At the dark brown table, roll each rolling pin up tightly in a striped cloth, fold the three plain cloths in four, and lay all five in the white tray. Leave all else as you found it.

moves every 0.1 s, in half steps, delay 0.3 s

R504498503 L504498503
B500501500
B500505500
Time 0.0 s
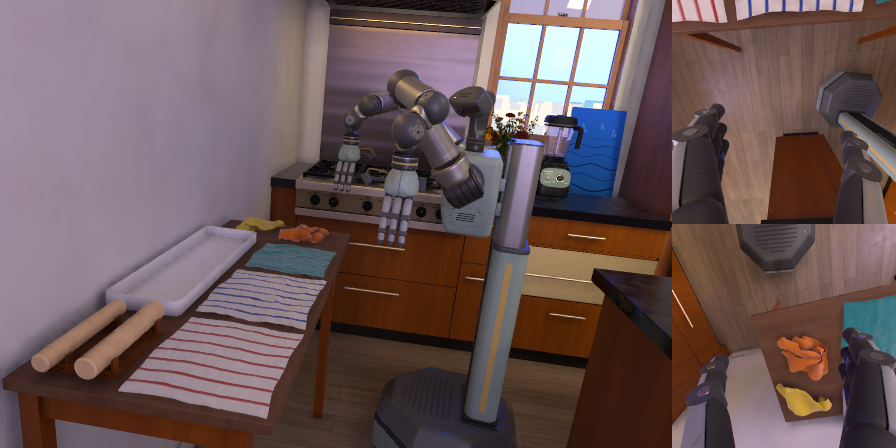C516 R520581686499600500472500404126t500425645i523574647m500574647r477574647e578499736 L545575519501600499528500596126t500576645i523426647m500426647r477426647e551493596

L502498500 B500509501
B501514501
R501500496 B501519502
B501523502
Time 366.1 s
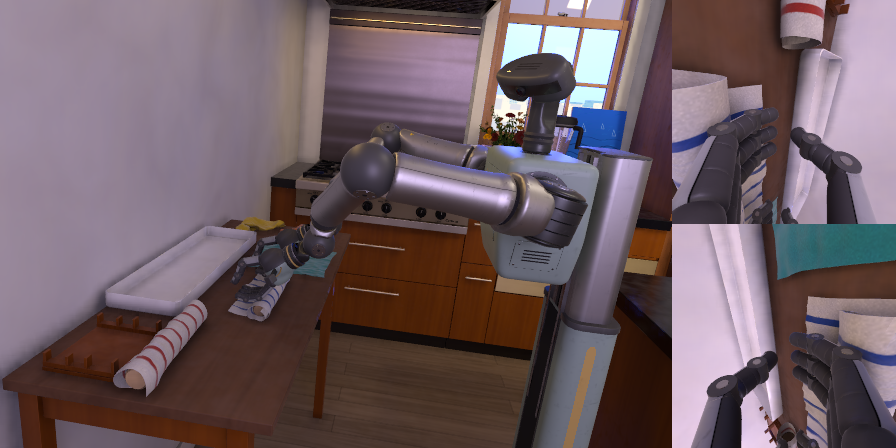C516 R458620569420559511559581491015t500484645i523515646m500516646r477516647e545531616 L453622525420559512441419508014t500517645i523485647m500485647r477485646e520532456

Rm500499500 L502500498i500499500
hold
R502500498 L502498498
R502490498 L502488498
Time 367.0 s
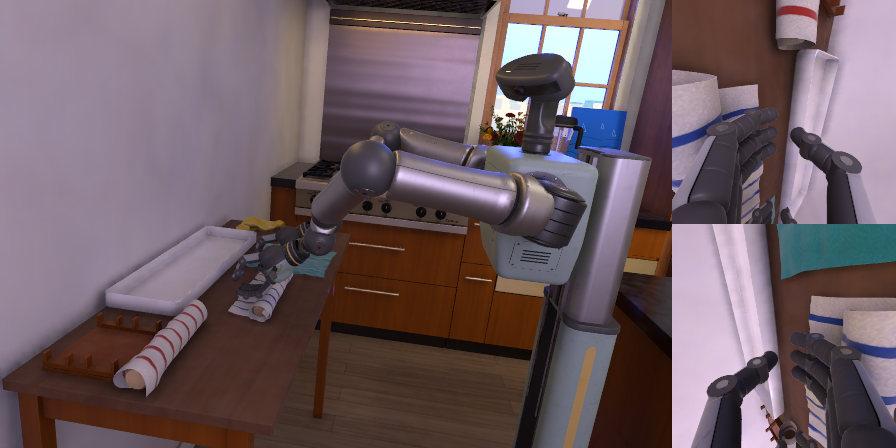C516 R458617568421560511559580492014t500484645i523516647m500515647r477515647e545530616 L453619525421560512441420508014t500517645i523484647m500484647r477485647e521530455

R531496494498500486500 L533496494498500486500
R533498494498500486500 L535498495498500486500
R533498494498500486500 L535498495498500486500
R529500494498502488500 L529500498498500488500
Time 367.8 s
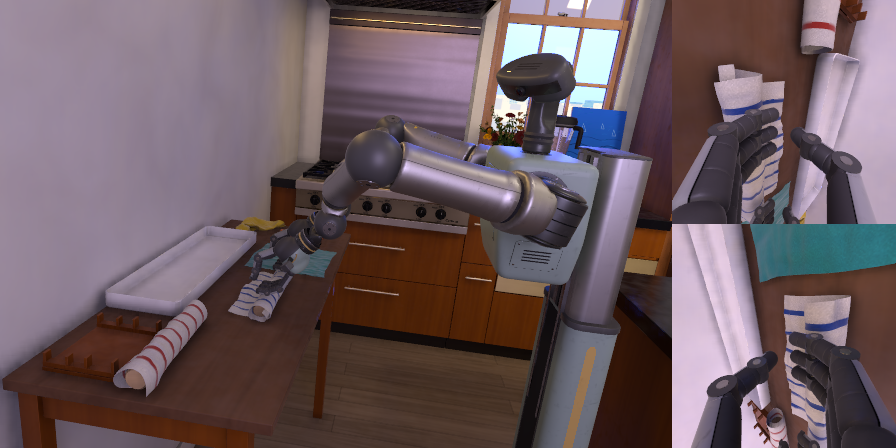C516 R470616567433573510573568489014t500484645i523515647m500515647r477515647e547525618 L466618524433573510428432511014t500517645i523485647m500485647r477485647e522526452

R502516500 L502516500
R500512500 L500512500
R496508501m500501500 L494506501e499502506
R490506503i500502500 L488504500500500502500i500499500m500499500
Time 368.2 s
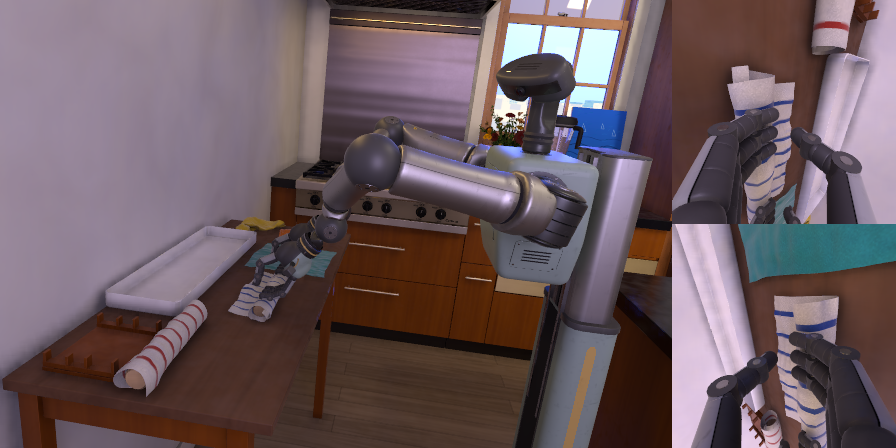C516 R471620566433574509573567489013t500484645i523514647m500514647r477514647e547527617 L467622523434574510426433511014t500517645i523485647m500485647r477485647e521528453

R484504502502500502500m500503501r500503501 L484504502
R484504502m500504501 L482502502i500498500m500498500
R484506502i500504501m500505501r500504501 L484502502500500502500
R483506504500500502500 L484502502i500497501m500497501r500497501
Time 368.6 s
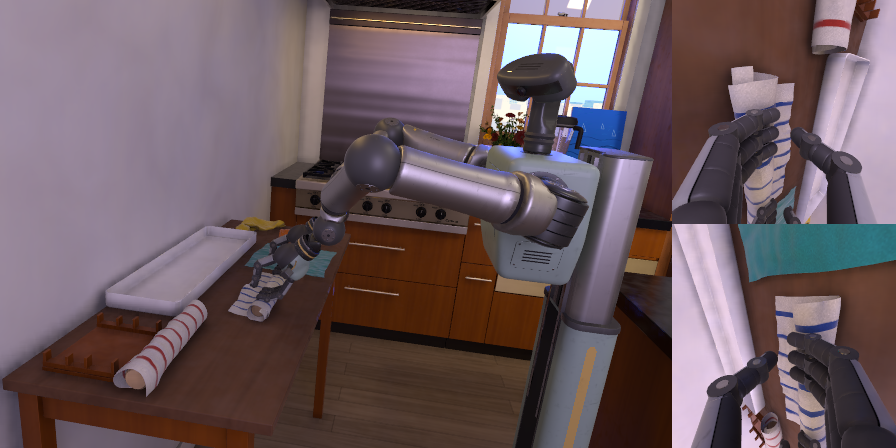C516 R468620567433573510573568489011t500484645i523513646m500512646r477513646e546528617 L464622524433574510427432511012t500517645i523487646m500487646r477487646e521529454

R483506504m500506501r500505501 L484504502502500502500
R483508504501500504500i500504502 L484504502501500504500i500497501m500496501
R484508502501500508500m500506502r500505501 L482504502501500506500
R483508504501500510500 L482504502501500508500i500496501
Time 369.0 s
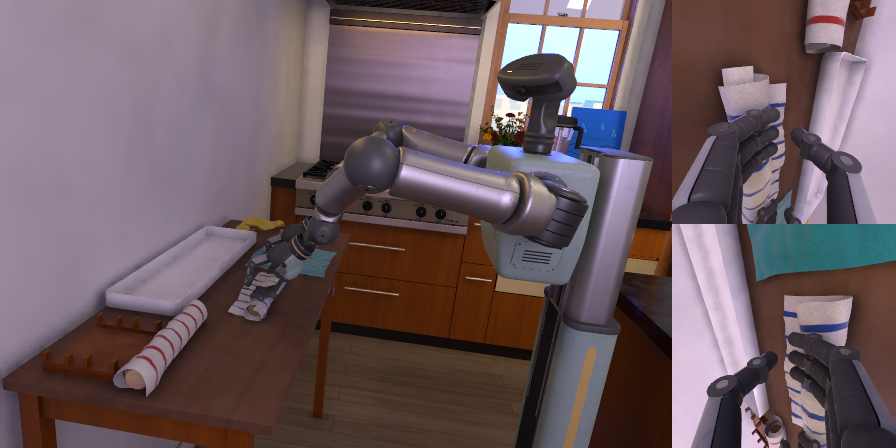C516 R464620567432573510572569489012t500484645i523514646m500513646r477513646e546529616 L460622524432573510428431510012t500517645i523486646m500487646r477486646e521529454

R483510504501500510500i500504501m500506502 L482506502501500510500m500496501r500497500
R483510504503500510500r500505501 L482506502501500510500
R484510502503500510500 L482508502503500510500i500495502m500495502r500496501
R486508502503498510500 L484508502503500510500
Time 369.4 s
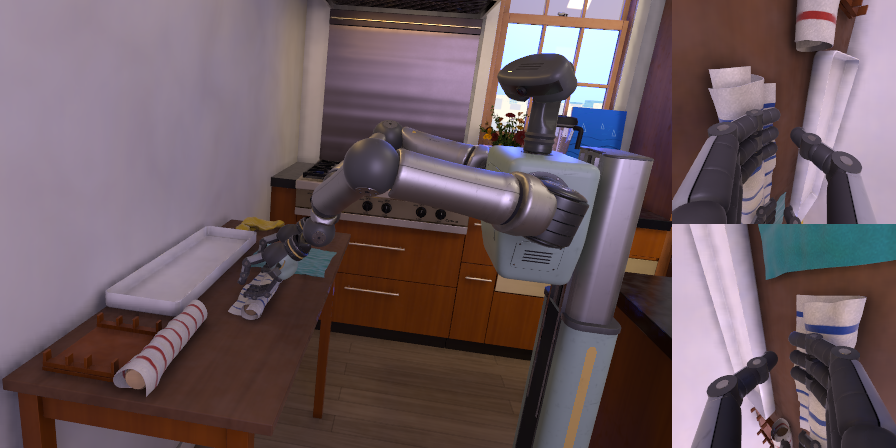C516 R460619568428568511568573490013t500484645i523515647m500515647r477514646e545530616 L456621525428569510432427510013t500517645i523487646m500486646r477486646e521530455

R486508502503498510500r500505502e497506494 L484510502501500510500
R483508504501500510500 L484510502501500510500i500495501
R483510504501500508500 L484510500501500508500
R486510502 L484510500501500506500r500496501
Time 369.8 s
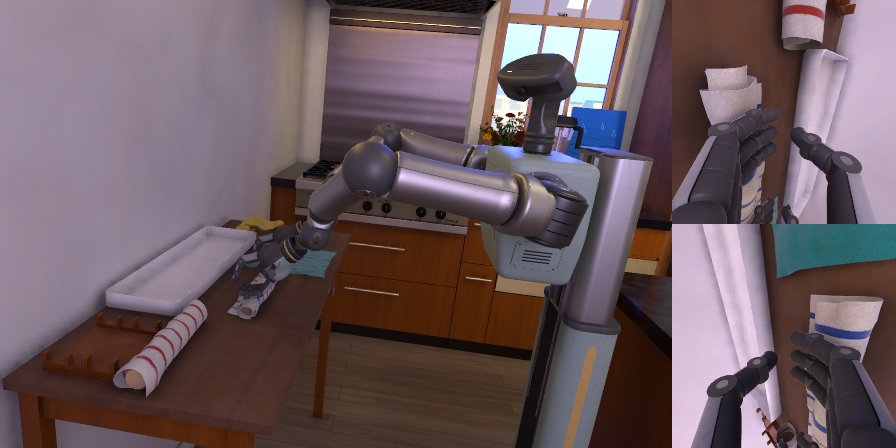C516 R456619568423563511562578491014t500484645i523516647m500515647r477514646e545531615 L452621526423563511437423509014t500517645i523486647m500485647r477485646e520532455

R486510502i500502500m500504500 L486510502
R486510502501500504500i500501500 L484510502i500495501
R486510502m500503500r500503500 L484510502500500502500
R486510502e496522499 L486510500499500504500
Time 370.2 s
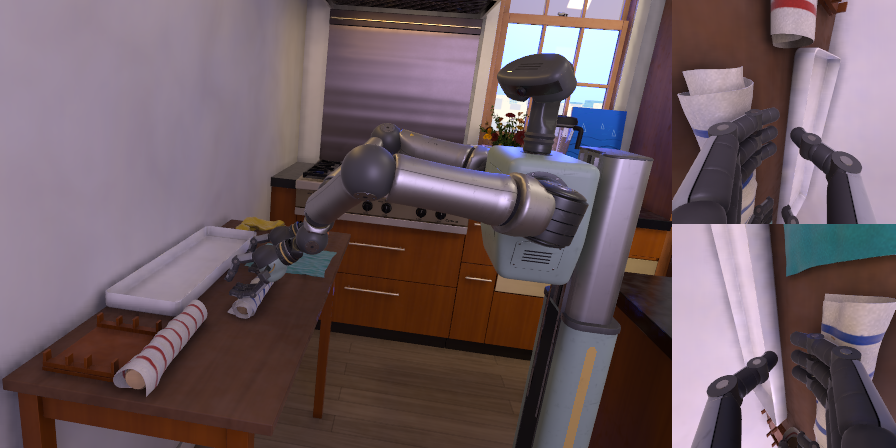C516 R452620569421561511560580491015t500484645i523516647m500516647r477516648e544532614 L448621526421560511440420508014t500517645i523485647m500485647r477485647e520533456

R486510502e499524504 L486510500m500497500
R488510502r500502500e499524504 L486510500
R494508501i500501500m500502501 L492510499
Lm500498500r500498501
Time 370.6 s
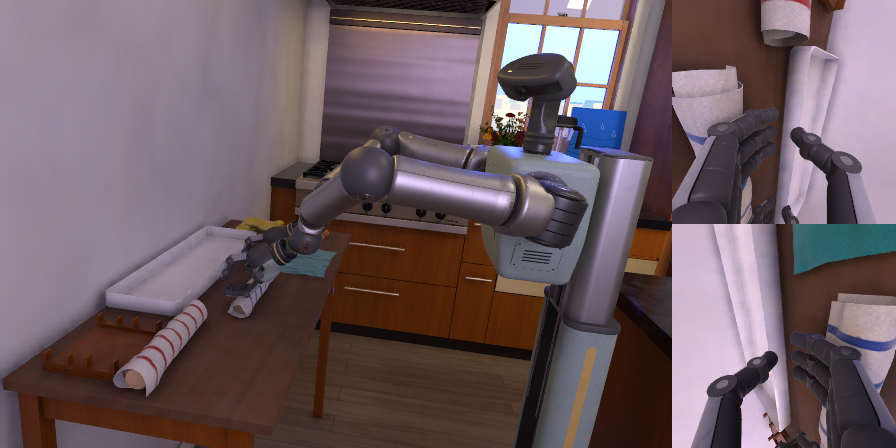C516 R448620570421560512559580491015t500484645i523516647m500516647r477516647e543535614 L444621527420559511441420508015t500517645i523485647m500484647r477484647e520534458

Rr500501500 Lr500498500
Ri500501500m500501500 Lm500499500r500499500
R502504500m500500499 L502506498i500497500
R502494498 L502496498
R504482499m500499500 L504484499r500499500
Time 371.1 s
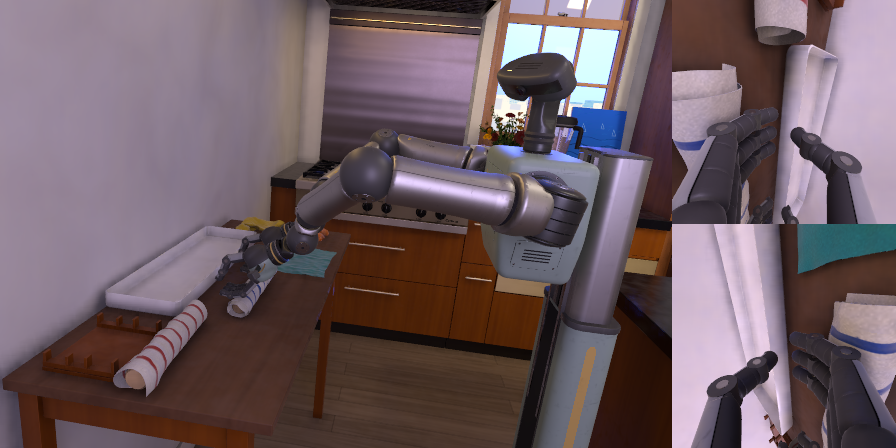C516 R447620570421560512559580491016t500484645i523515647m500517647r477516647e543536614 L443622527420559511441420508015t500517645i523484647m500484647r477484647e520534458

R510474499500500500500r500499500 L510476497500500498500i500498500
R518474498499500496500i500499500 L519472496501500494500i500502500m500501500r500501500e502480498
R525482495497500490500m500499500 L525480497499500492500i500503500m500502500
R529492496500500488500r500499500 L529492498498500488500r500502500
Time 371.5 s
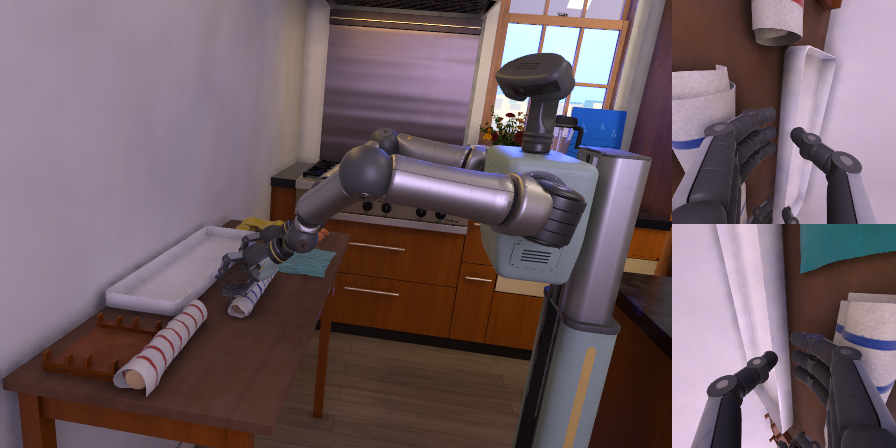C516 R447617570421560512559580491015t500484645i523516647m500516647r477517647e544534615 L443619527421560511440420508016t500517645i523482647m500483647r477483647e520532457

R529496496498500486500 L529496496498500486500
R531498496498500486500 L529498494498500486500
R529498498498500486500 L529500496498500486500
R527500496500500488500 L527500498498500488500
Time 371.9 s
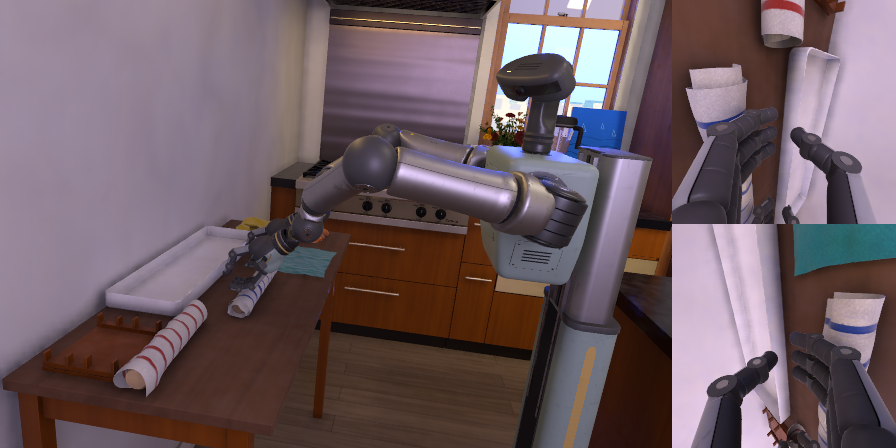C516 R453615569426567510566574490015t500484645i523515647m500516647r477516647e545532616 L449617526426567510434426509014t500517645i523484647m500485647r477485647e521529456

R521504497499500492500 L518504498499500492500
R514508498499500494500 L512508498499500494500
R508514499 L508514499
R502516498 L504516501
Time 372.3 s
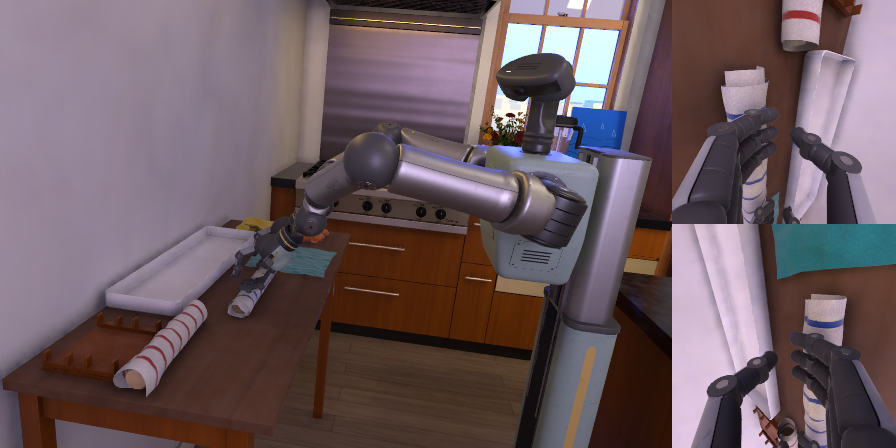C516 R458616568432573510572568490014t500484645i523515647m500516647r477515647e546530617 L454618525433573510427432510014t500517645i523484647m500485647r477485647e521528455

R502516500 L502516498
R500512500 L500510500
R494504501 L494504501
R488502502500500502500r500501500 L488500502502500502500
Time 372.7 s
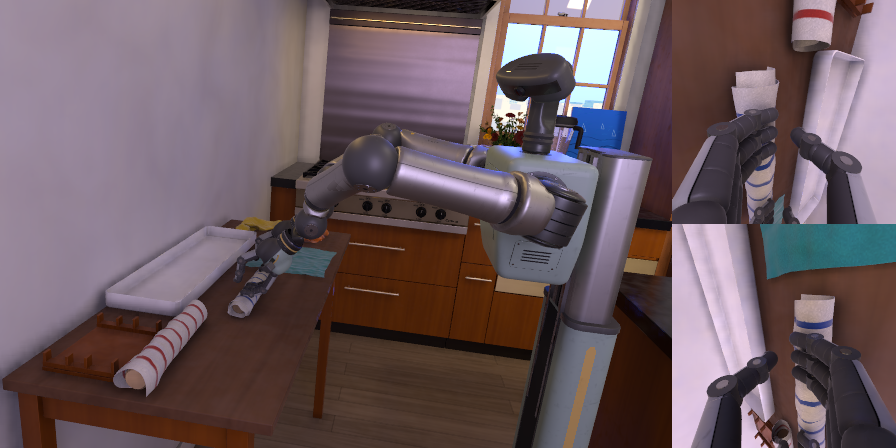C516 R459619568434574510573567490014t500484645i523515647m500515647r477515647e545532617 L455621525434575509426433511014t500517645i523484647m500485647r477485647e521529455

R484502502 L484500502
R484502502 L482500502500500502500
R484502502502500502500i500502501 L484500502
R484502502i500503501r500502501e494500485 L486500502500500502500
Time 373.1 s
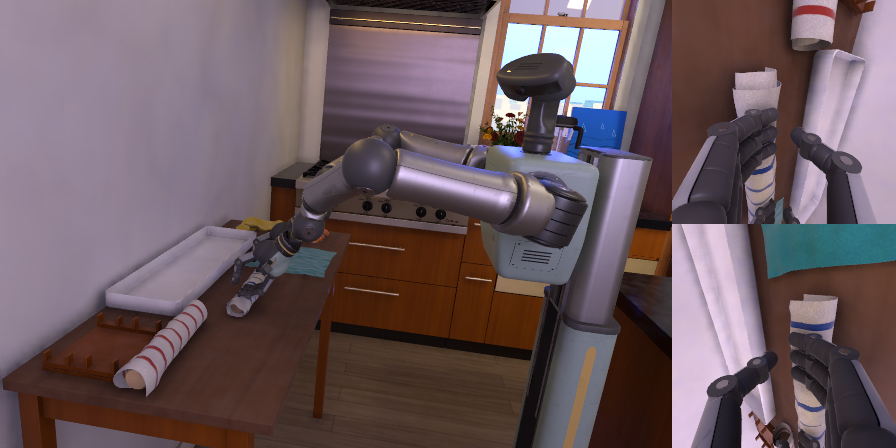C516 R456620569433574510573568489013t500484645i523514646m500514646r477514646e545533616 L452622525433574510427433510014t500517645i523485647m500485647r477485647e520530456

R484504502500500502500e495504489 L484502502502500502500i500499500r500499500
R483504504499500504500m500502501r500503501 L484502502501500504500m500499500
R483504504501500506500i500503501 L484500502501500506500
R483504504503500508500i500504501 L482500502501500508500
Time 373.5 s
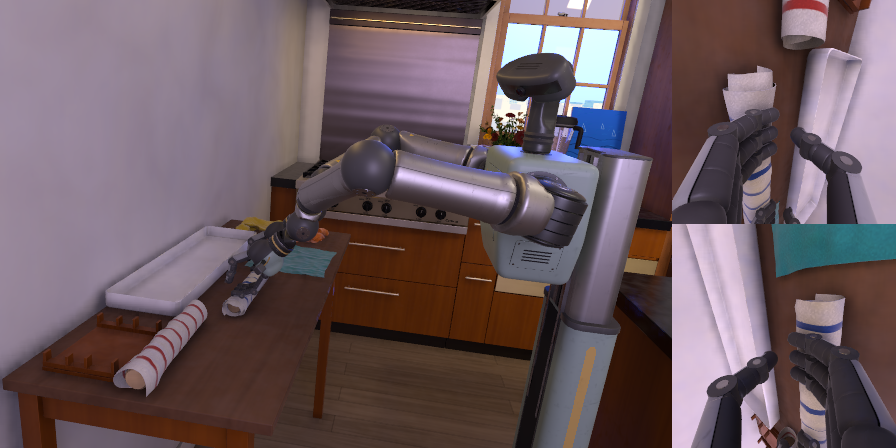C516 R452620569432573510572569490013t500484645i523514646m500514646r477514646e544533614 L448622526432573510428432510013t500517645i523486647m500486647r477486647e520531457

R484504502503500510500m500503501r500504501 L482502502501500510500m500498500r500498500
R484506502501500510500m500503500 L484502502501500510500
R483506504501500510500 L484502502501500510500i500497500
R483506504503500510500r500504501 L482504502501500510500i500497501m500497501
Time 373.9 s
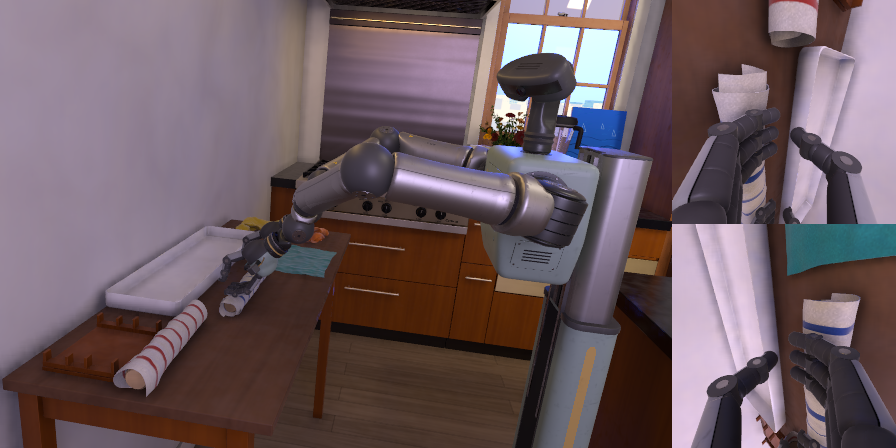C516 R448619570428569511568572490013t500484645i523514647m500514647r477514646e543534614 L444621527428569510432428509013t500517645i523486646m500486646r477486646e520533458

R483506504502500512500r500504501 L482504502503500510500r500497501
R484504502501500510500 L484504502503500510500
R484504502501500508500i500503500 L484506502501500508500i500496501m500496501r500497501e498510512
R484506502501498506500 L484506502499500506500r500497501e500506516
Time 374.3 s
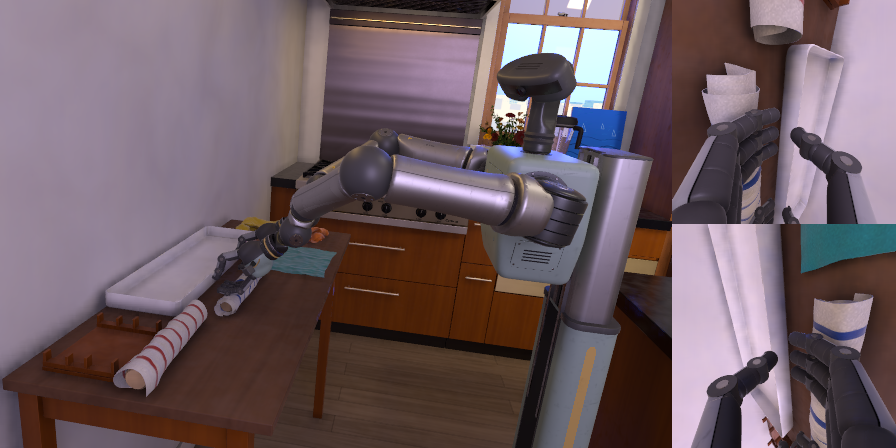C516 R444619570423563511563578491013t500484645i523515647m500515646r477514647e543536613 L440621527424564511437423509013t500517645i523486646m500486646r477486646e520534459

R486506502501498504500 L484506502
R486506502m500502501 L484506500499500504500r500497501
R484506502502500502500 L486506500m500497501
R484506502i500501500r500503500 L484506500
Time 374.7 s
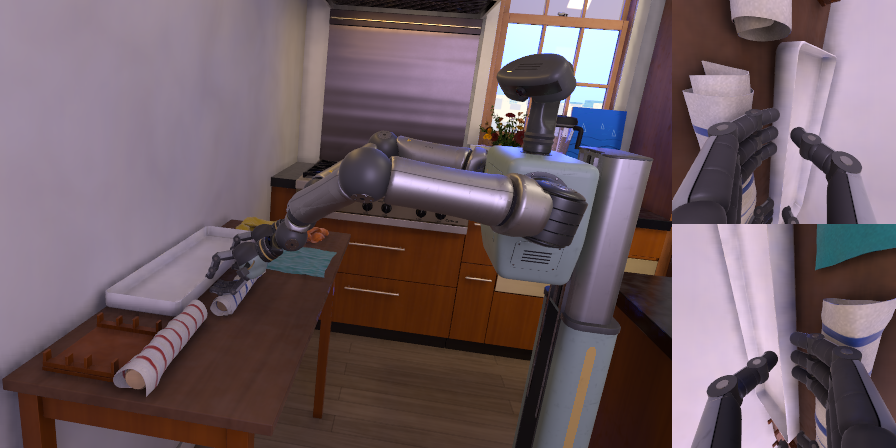C516 R440619571421560511559580491014t500484645i523516646m500515646r477515647e542538612 L435621528421560511440420508014t500517645i523485646m500485646r477485647e519535461

R483504504500500502500 L484506502
R486504502 L486506500502500502500i500497501
R494504501m500499500
R500504500502500502500i500500501r500502501
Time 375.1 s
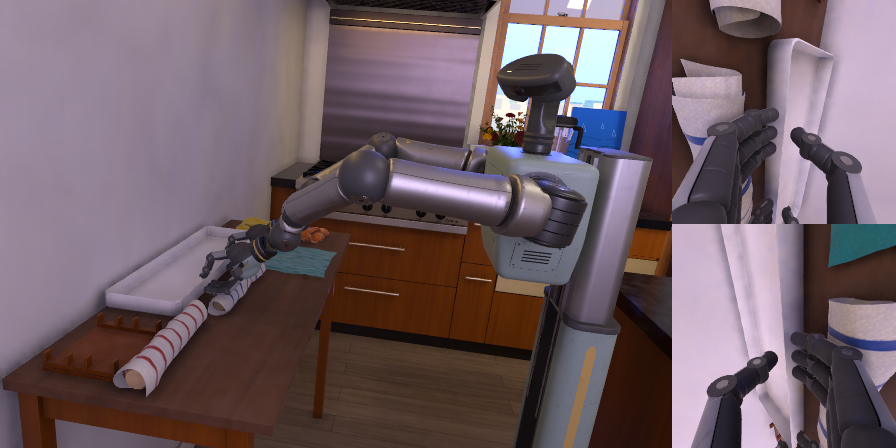C516 R436620571420560512559580491015t500484645i523516646m500516647r477516647e541539610 L431621529420560511441420508014t500517645i523485647m500484647r477484647e519536463

Lr500499500
Rr500501501 L502504500
Ri500499500r500501500
Rr500501500 Lm500499500
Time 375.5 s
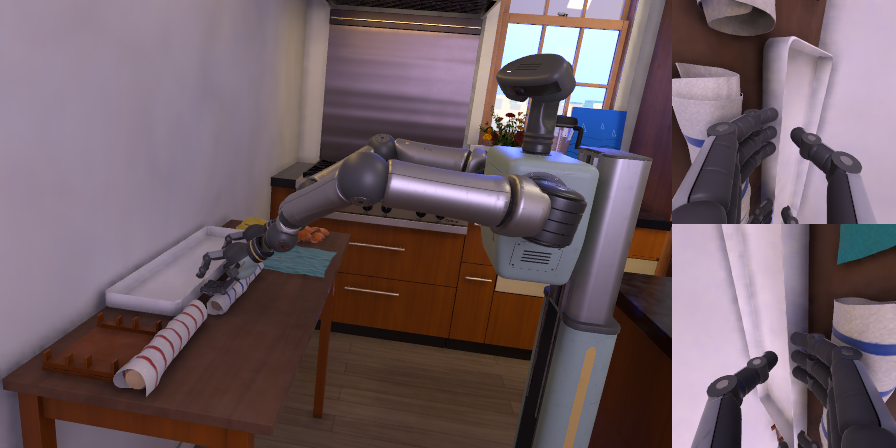C516 R434620572420559512559581491014t500484645i523516647m500516647r477516647e541540609 L430621529420559511441419508015t500517645i523484647m500484647r477484647e519537463

L504504499
R504500501r500501500 L504500499i500498500r500499500
R504490501500500500500 L502490498r500500499
R502478500m500500499 L502478500498502498500i500499500
R504466499501500496500 L504468501499502496500m500501500r500501500
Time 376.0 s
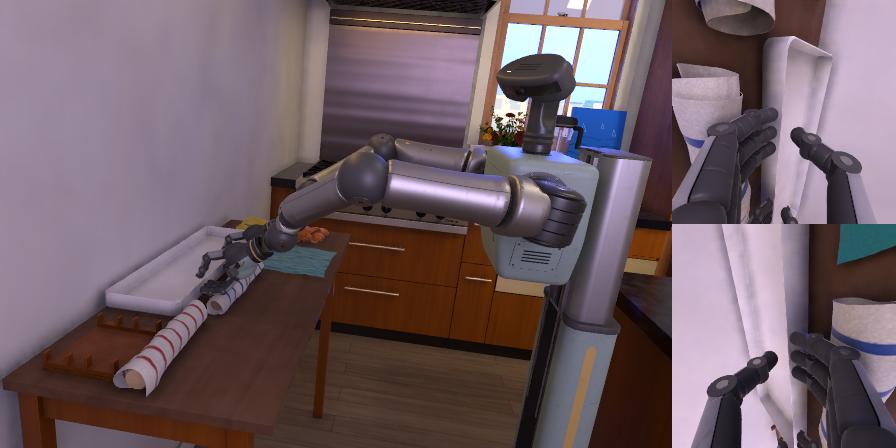C516 R434620572420559512559581492014t500484645i523516647m500515647r477515647e541539610 L430621529420559511441419508015t500517645i523484647m500484647r477484647e519537463

R510462497499500492500r500499500e501474494 L508462497499500494500i500502500
R520460499498500488500 L517460492498500488500
R526460499496500481500m500500501 L523460491498500482500
R530466500497500479500 L527466492497500479500
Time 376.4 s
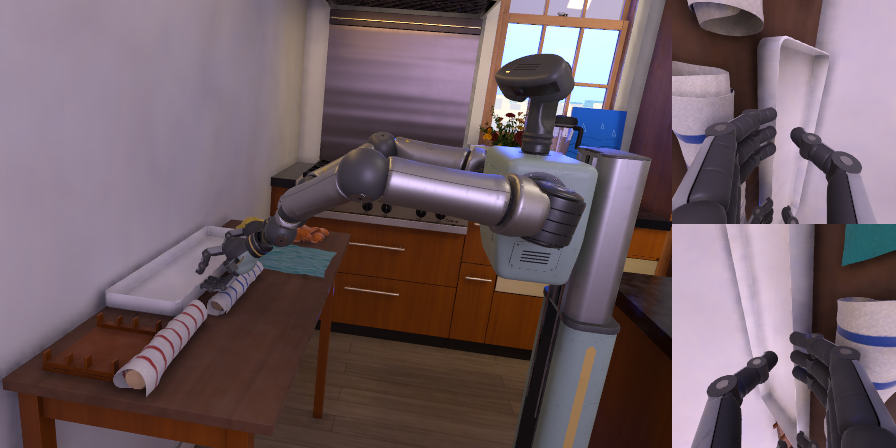C516 R435615572422561511561579491014t500484645i523516647m500515646r477516647e542535610 L430617529422561511439421509015t500517645i523483647m500484647r477484646e520533462

R531472498499500480500 L527472492497500479500
R533476498497500477500 L528476490497500477500
R533478496497502477500 L530480490497500477500
R535484497497502477500 L532484488497498477500
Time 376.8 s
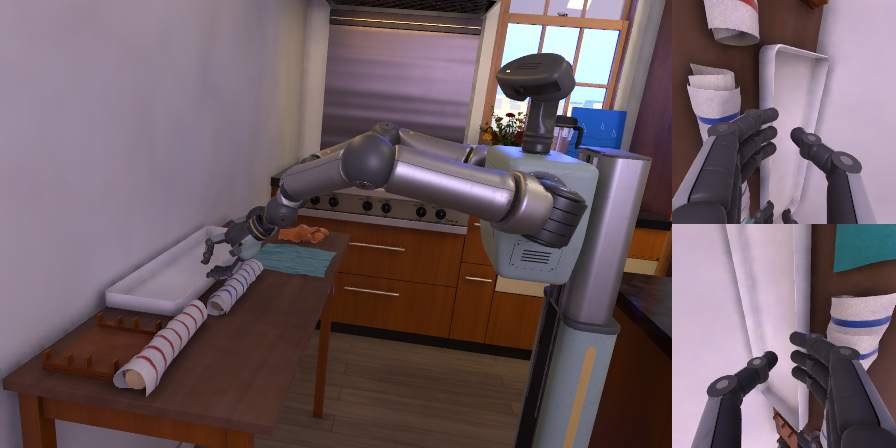C516 R441608571430571510570570490014t500484645i523516647m500515647r477515647e543529611 L435610527431571510429430511014t500517645i523485647m500485647r477485647e521527460

R531486496497500479500 L530488490496498481500
R518492498 L517492494497500490500
R508498501
hold
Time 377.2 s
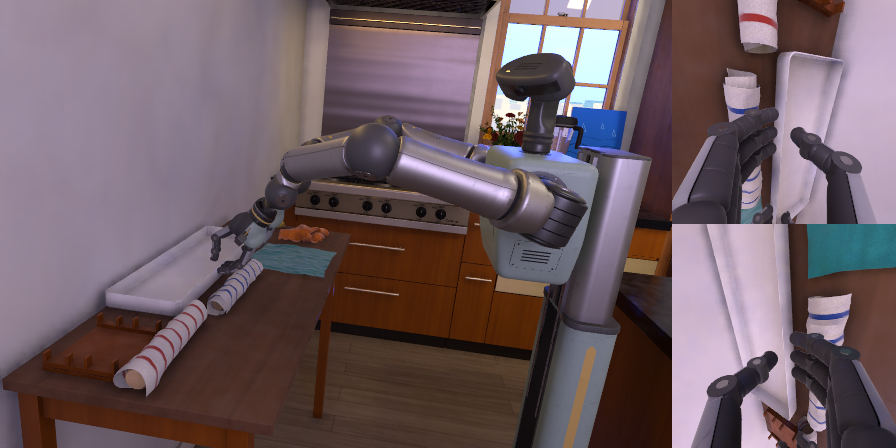C516 R448604571443582508581557488014t500484645i523516647m500515647r477515647e544525610 L442606524443582508419443511014t500517645i523485647m500485647r477485647e522523459

hold
hold
hold
B500496500
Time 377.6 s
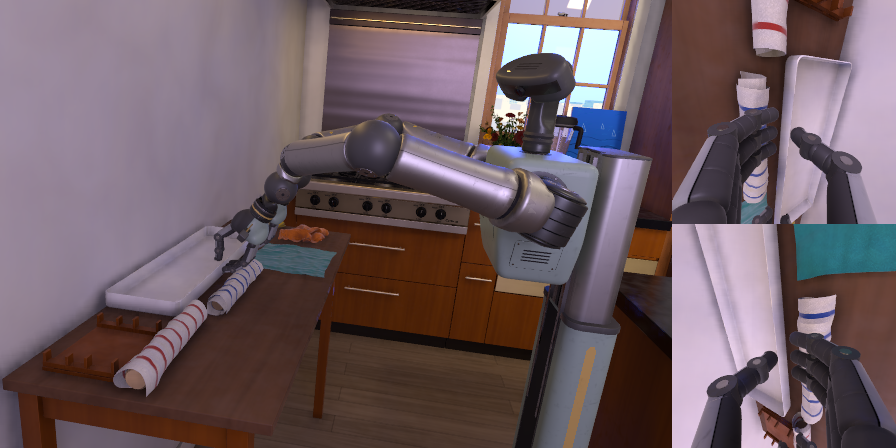C516 R449604571446584508583555488014t500484645i523516647m500515647r477515647e544524610 L443606524446584507417445512014t500517645i523485647m500485647r477485647e522522460

B501487500
B502476500
B504465500
B505455500
